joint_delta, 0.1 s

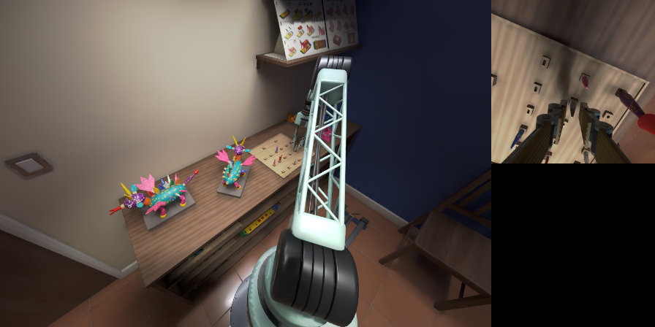R joints 56 67 61 5 67 -165, 569 -758 60, -8 25 -97, -96 -29 0, 26. Torso joints 219. Camera 44 159 832, 56 -45 -70, -63 -78 0

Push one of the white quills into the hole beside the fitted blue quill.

R500502508501488499500
